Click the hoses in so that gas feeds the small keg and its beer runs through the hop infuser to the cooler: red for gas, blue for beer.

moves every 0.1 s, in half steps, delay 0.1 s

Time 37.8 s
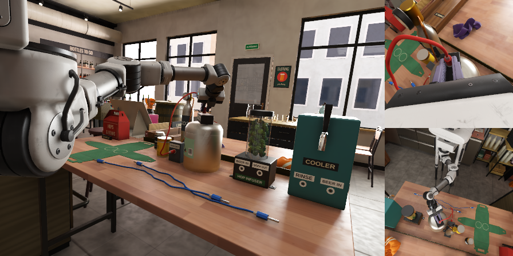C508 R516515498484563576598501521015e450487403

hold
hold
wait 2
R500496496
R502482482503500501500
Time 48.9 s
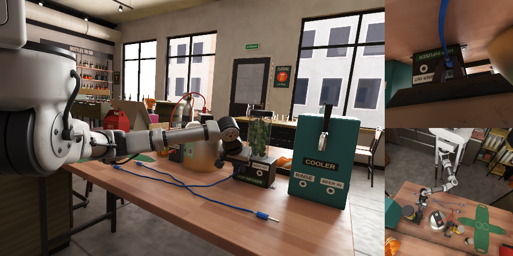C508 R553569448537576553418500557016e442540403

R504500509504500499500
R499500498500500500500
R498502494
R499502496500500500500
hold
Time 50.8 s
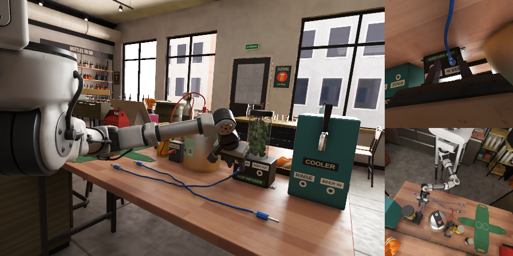C508 R544562435533581548424492565040e433534404

R420472454493528533500
R410482473493528533500
R403492493493528533500
R400498507495528530500
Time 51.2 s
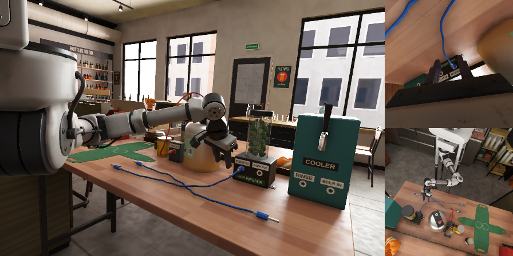C508 R530557428525588541439481577040e426527404

R400502513495528530500
R400504518495528532500e441480482
R400506519493528533500
R402506519493526533500
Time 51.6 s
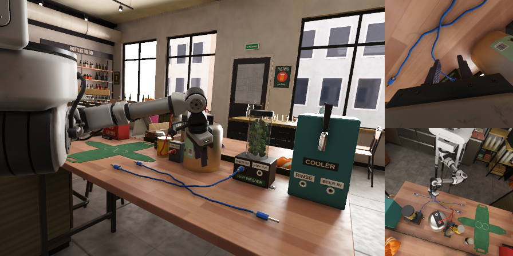C508 R507557431511593534463472589040e410522400

R401502517495526530500
R401502517495526530500
R401504517495528530500
R401504517495528532500e452442471
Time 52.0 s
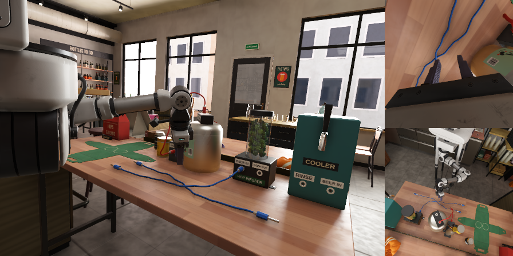C508 R487558434497596529486471595040e399516395

R401504517495528532500e454436469
R400502519495526532500e458450469
R404506522495526530500
R405508531495526530500
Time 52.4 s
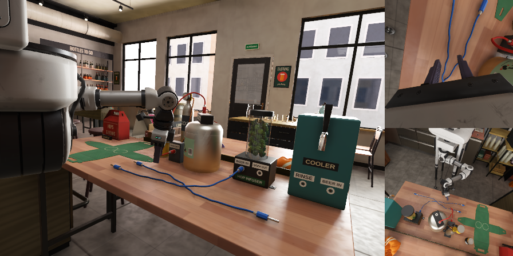C508 R467559438482594528511474596040e391506389

R408508538495528530500
R412510545495528532500
R414510550497528531500
R418512553496526529500
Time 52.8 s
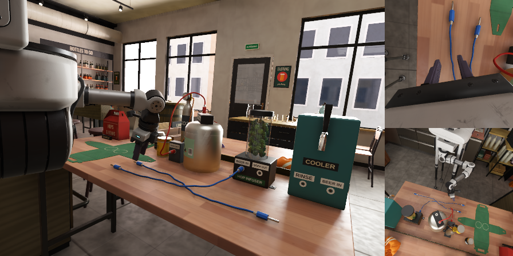C508 R449561446468590530535482592040e387501385

R419512557496526529500
R426512557496526529500e496492495
R430512553496524527500
R441510542496520523500
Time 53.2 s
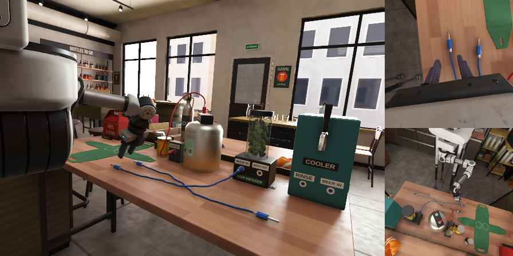C508 R435563457458584534551492585040e386499383

R455506533498516518500
R472504522500510511500
R487502510500504504500
hold
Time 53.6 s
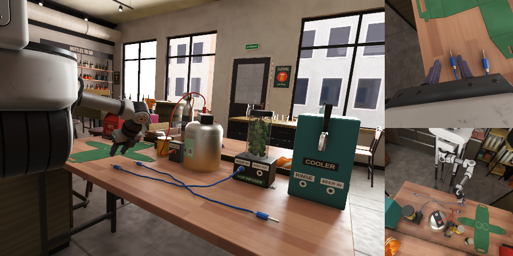C508 R425565464451579537561501579040e386498383

hold
R503518503500496500500
R503536507500494500500
R503550507500490500500
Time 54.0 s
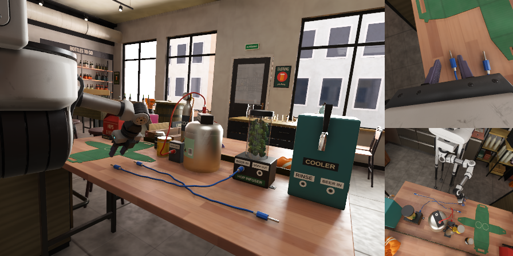C508 R425568465450579536560501580040e387500384

R502552506502490499500
R501546504
R501540502502496499500
R500530500
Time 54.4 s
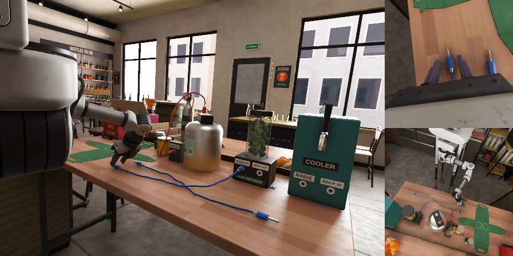C508 R425576466449579535556500583040e389504387

R502522499
R500510500
R500504500
hold
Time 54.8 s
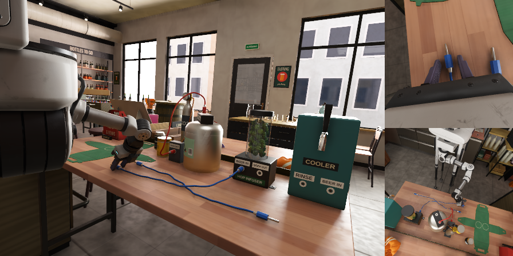C508 R425580466449578535556500583040e389506387

R500500500500500500460
hold
hold
hold
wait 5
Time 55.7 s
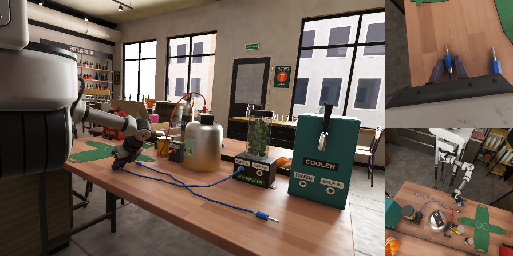C508 R425580466449578535556500583017e389506387

hold
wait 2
R506484493499498498500e497498497
R512466487500496494500e490490491
R520444479502490484500e483480483
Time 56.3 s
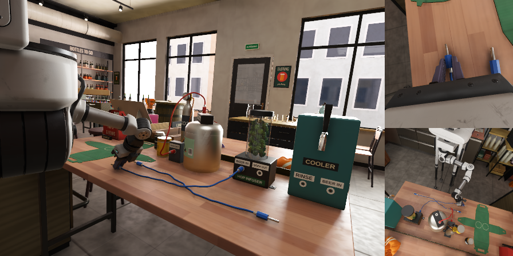C508 R426577464450579534555499584016e388506387

R525432477505482474500e479480480
R535426480505478470500e483486483
R544426485507476467500e489484487
R552428490507476467500e499488496
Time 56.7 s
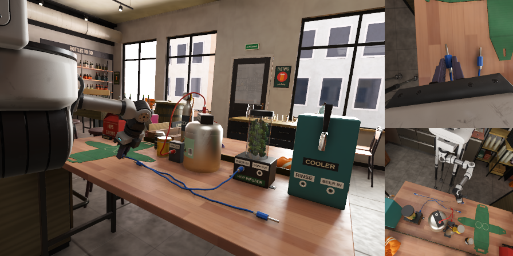C508 R433563460461587531541486590016e385502384

R557430497506476466500
R562434504506478466500
R565438507507478467500
R568438510507476467500
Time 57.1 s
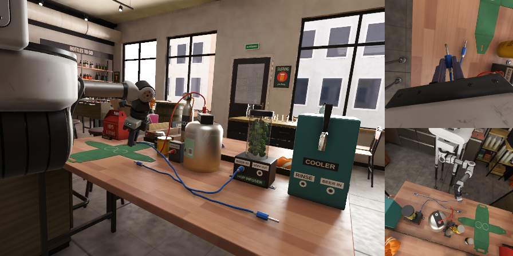C508 R443551460476592530524476594016e386501384

R568440510506476466500
R566440511506476466500
R566440509507478467500
R566438511507478467500
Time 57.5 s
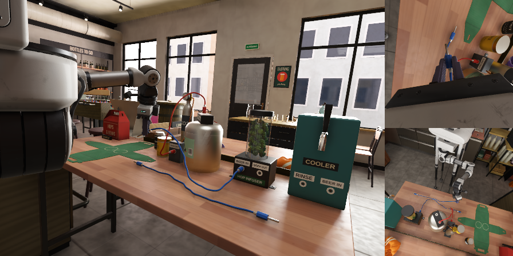C508 R459537462494595531498469595016e391500388

R568438510506476466500
R568440510506476466500
R568440508507476467500
R566438509507476467500e523500515
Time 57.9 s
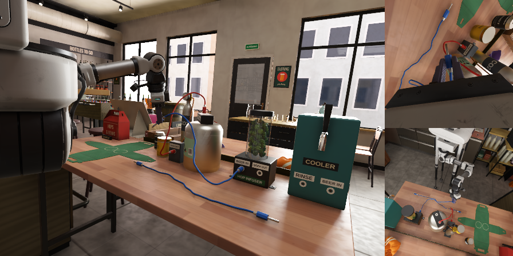C508 R471526464509593535478468592016e395499390

R566438511508476465500
R566440511508478465500
R566440511507478467500
R570442514507476467500
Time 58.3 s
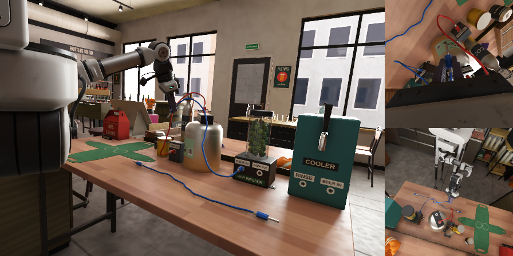C508 R486513466525587542453473584016e401498394

R574448519508476465500
R577460526508476465500
R577470532506476466500
R578482541507476467500
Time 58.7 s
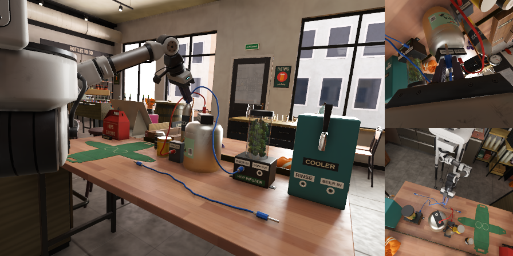C508 R501504471537578551434483573016e409497398

R578492545507478467500
R571498545507478469500
R562500543506480472500
R549502532506484476500
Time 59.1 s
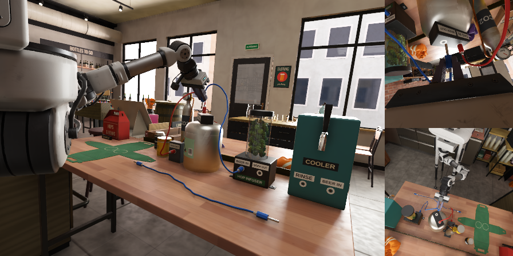C508 R516503479544567560421496562016e418500402

R535502523504490483500
R518500512503494490500
hold
R500500500
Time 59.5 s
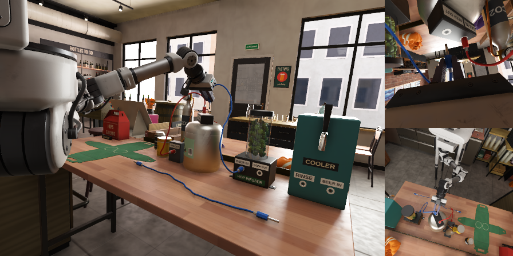C508 R521503482546562564418501558016e421502403

hold
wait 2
R490508497
R483518496503500501500
R481524496
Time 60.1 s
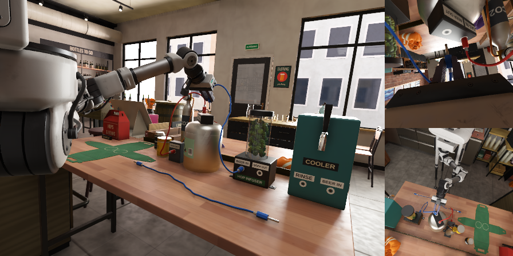C508 R520504482545562564418501557016e419503403

R490524495
R495524498
R500524500
R501524502498500501500
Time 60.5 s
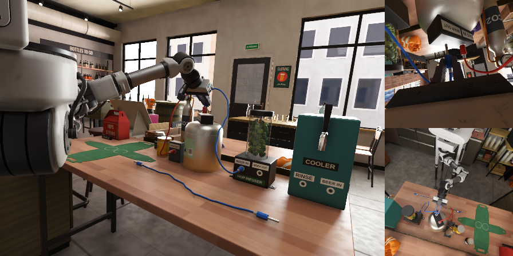C508 R518509482545562565418500558016e416506402

R499528503496500501500
R499530503
R499534503495498504500
R500544504493498505500
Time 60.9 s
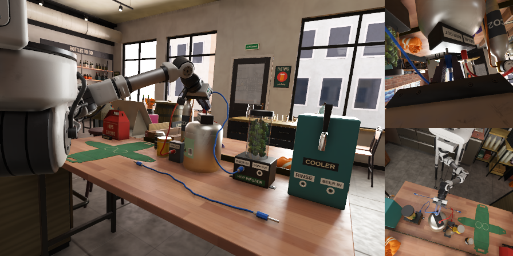C508 R518512482546561564418500558016e416508402

R498542505491498505500
R498548507
R499556509490500506500
R499560509488500509500
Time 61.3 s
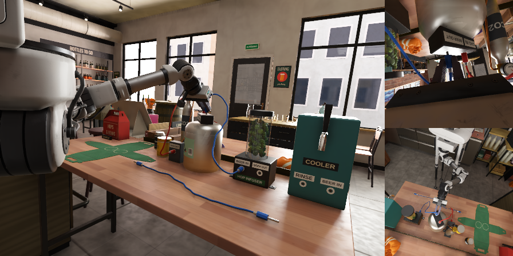C508 R518514482546561565418500557016e416509402

R499550509
R498544507490498508500
hold
hold
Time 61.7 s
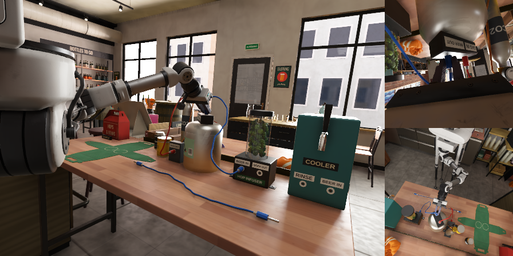C508 R518517482546562564418501558016e416511402

hold
R500518504495500504500
R501498502500500500500
R501492502502500499500
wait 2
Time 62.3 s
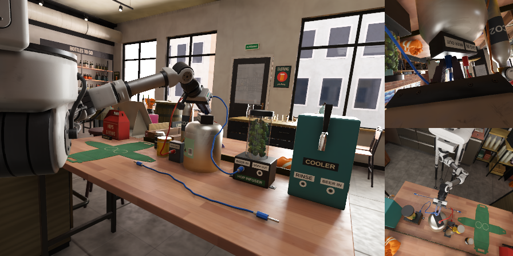C508 R518517482546562563419501558016e416510402

R500498500500500500500
hold
hold
hold
R500500500
hold
hold
hold
R500500500500500500524
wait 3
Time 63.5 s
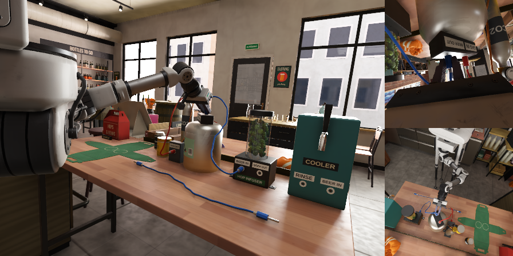C508 R518517482546562563419501558016e416510402

hold
hold
hold
R495492491502500499500
R486476480
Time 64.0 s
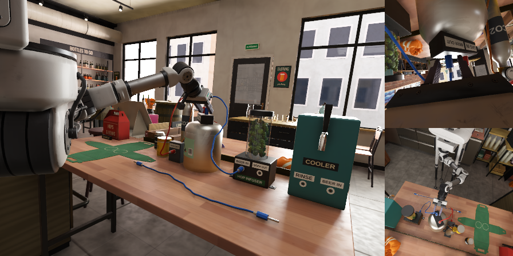C508 R518517482546562563419501558040e415510402

R471468458503508501500
R458474435501520502500
R445490418499530503500
R441504409500536504500
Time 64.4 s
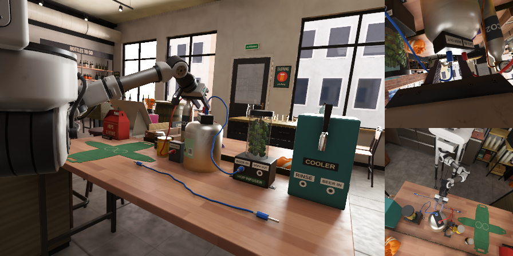C508 R513512474549562562422500563040e408509399

R452518403500540504500
R472532399500542504500
R502546400498542505500
R531556409498542505500
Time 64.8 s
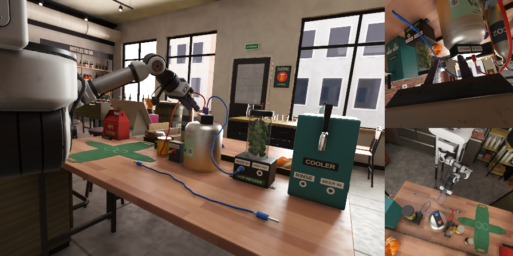C508 R503514455562563547441498581040e393517391

R553560415498542505500
R564562422500540504500
R566560423500540504500
R565560425499540503500
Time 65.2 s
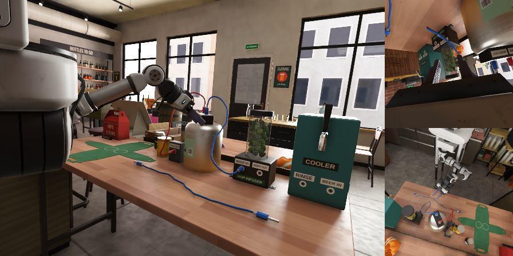C508 R513527436571565525469497595040e395527391

R566558427499540503500
R566560427500540504500
R567560425500542504500
R565558425500540504500
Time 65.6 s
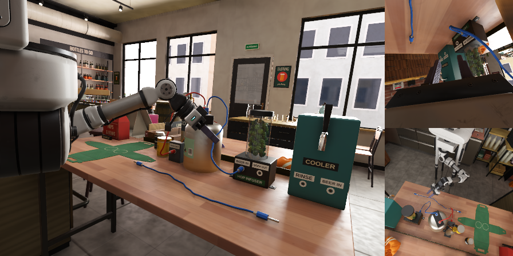C508 R525537422574567507493497600040e400533393

R566558427499540503500
R564558428499540503500
R565560425500540504500
R565558425500540504500
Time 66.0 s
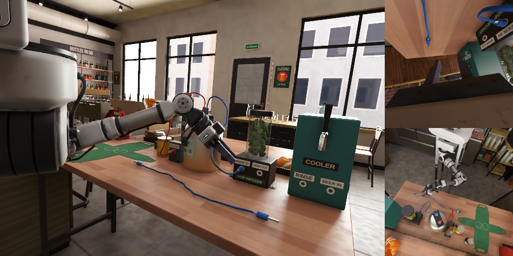C508 R539551405570569483525498597040e414539398

R563554430500538504500
R557552437499534503500
R546542448499528503500
R534532461501522502500
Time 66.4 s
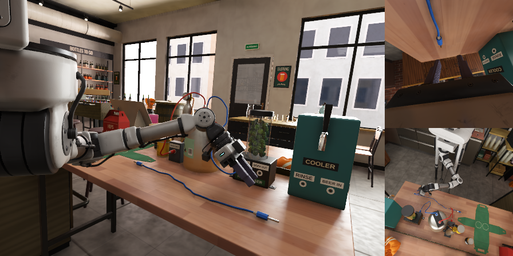C508 R551562391562571466549499587040e428543401

R521518477501514502500
R509508490
hold
hold
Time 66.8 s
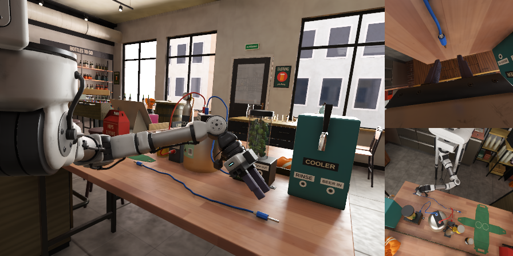C508 R555565386558571461557499582040e432543401

R499516496
R497534493499502498500
R499548492497504499500
R499550496
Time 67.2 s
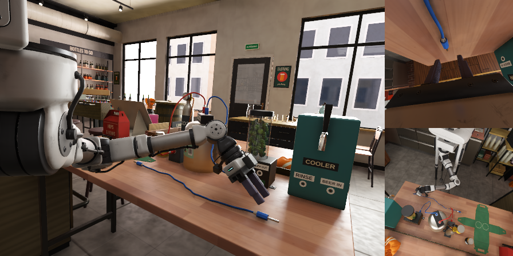C508 R554569385558571460557499582040e431545400

R499548496500502500500
R499540498
R500530500
R500520500e502516493
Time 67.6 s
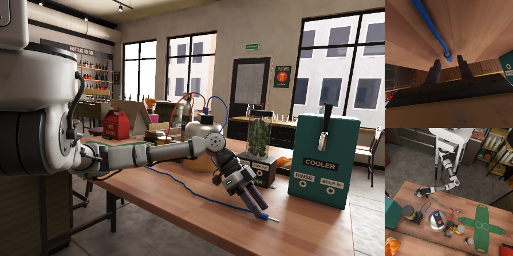C508 R554579385558571459558500581040e430551398

R500510500
hold
hold
R500500500500500500460
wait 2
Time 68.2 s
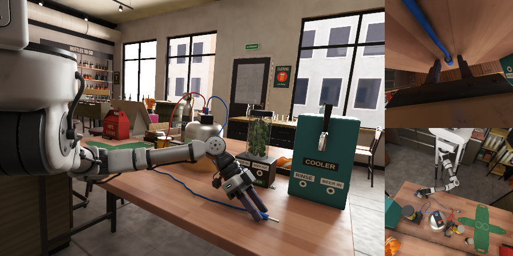C508 R554580385558571459558500581040e430552397

hold
hold
hold
hold
hold
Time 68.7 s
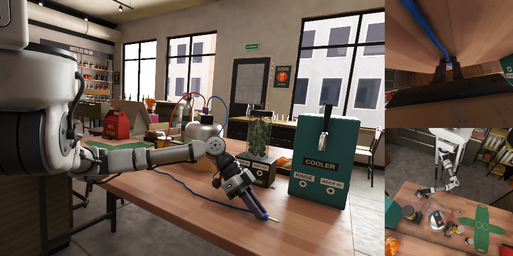C508 R554580385558571459558500581015e430552397

R507486491500498500500
R514472480503492501500
R523464465507482502500
R531464454510472503500
R538470442511466502500
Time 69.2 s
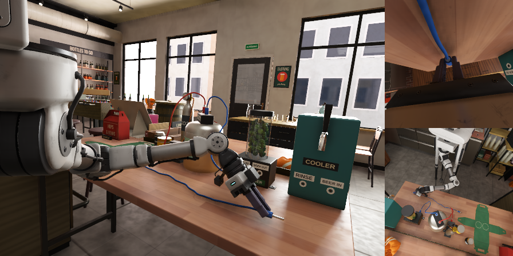C508 R558575380560572466551497586015e432548400

R540476437511462502500e544474515
R541482435511460502500e564486510
R543486434513460501500
R546488435514460503500
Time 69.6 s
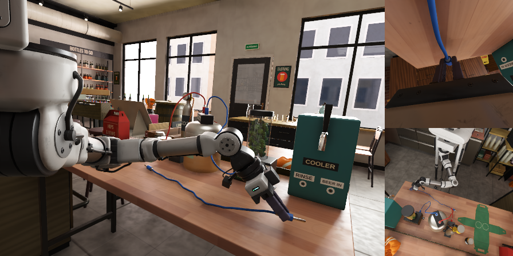C508 R565570367565575489527490596015e444544402

R549490438514460503500
R558490450511460502500
R565492464511460502500
R569494495513460501500
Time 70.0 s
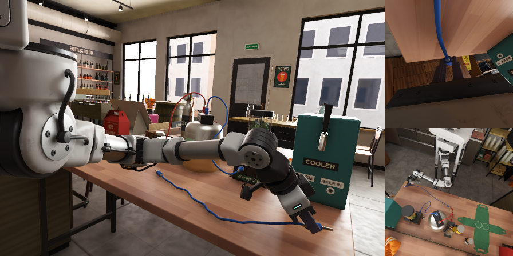C508 R576568356563576514501481598015e469540400

R567498523513460501500
R557500548513462501500
R549502560512462504500
R541502568514460503500
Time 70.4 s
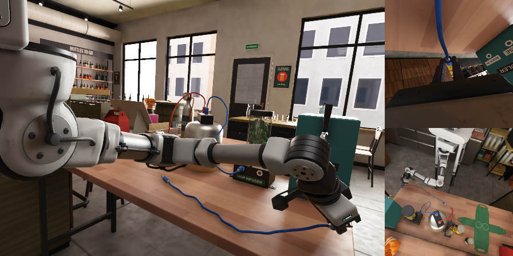C508 R587568359556575535478473594015e483537395

R538504569514460503500e553468477
R536506570514462503500e552446480
R534504571512462504500e555434476
R534504571512462504500e553444471
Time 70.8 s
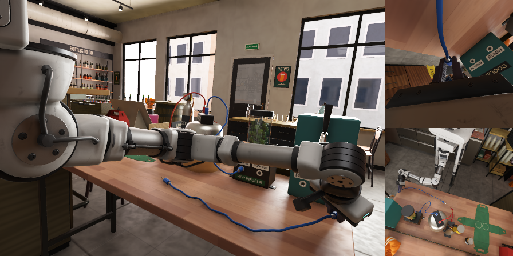C508 R597569375540571558452462579015e497527389

R533504569511462502500e559456460
R532504565511464502500e552470458
R529502557511468502500
R522504545509476501500
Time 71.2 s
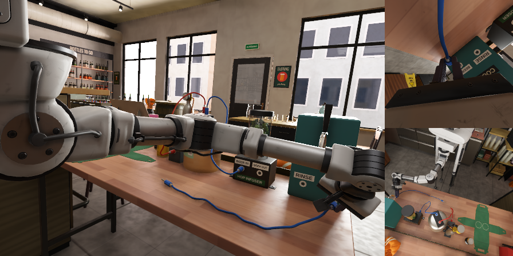C508 R603569389521566572434455560015e508521381

R517502532507482502500
R507502519
hold
R498502501500500500500
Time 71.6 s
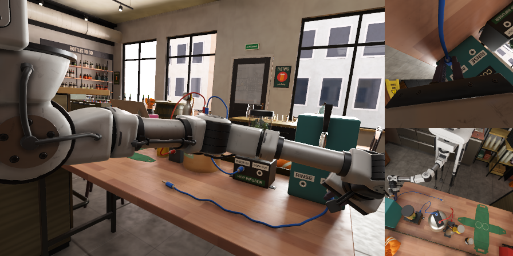C508 R606569395513562577428452551015e512521377

hold
hold
hold
R505496509
R509492518500498500500
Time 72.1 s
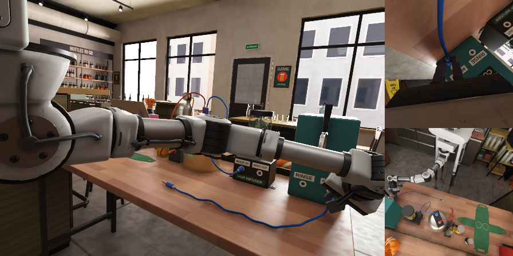C508 R606570395513562577428452551015e512521377

R511492524
R513494523
R514496520
R514498518
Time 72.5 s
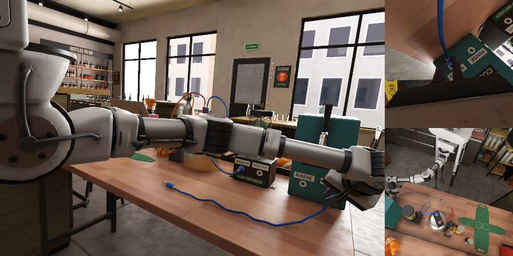C508 R609568399512563577428452550015e514520375

R512500519502500499500
R512500521
R512500521502502499500
R512500525503502497500
